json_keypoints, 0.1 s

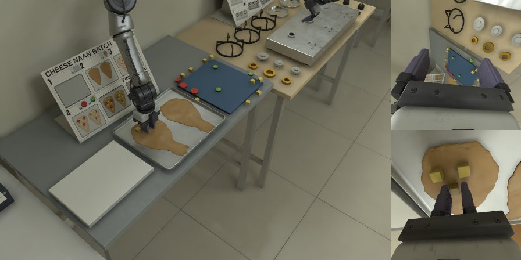R 328 -533 38, 0 0 -100, -45 89 0, 22. L 156 248 292, -64 -31 -71, 64 30 -71, 94. Base. Camera 1310 -779 1065, -63 29 -72, 41 91 1
{"right": {"points": [328.0, -533.2, 157.8, 337.2, -551.8, 37.8, 318.5, -514.5, 37.8]}, "left": {"points": [232.4, 284.9, 376.6, 192.4, 265.4, 251.5, 119.5, 230.9, 332.0]}, "base": [0.0, 0.0, 0.000]}

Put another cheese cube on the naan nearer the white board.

{"right": {"points": [310.4, -518.1, 186.9, 323.8, -544.3, 66.9, 296.8, -492.1, 66.9]}, "left": {"points": [232.6, 284.3, 376.5, 192.7, 264.7, 251.4, 119.8, 230.2, 331.9]}}
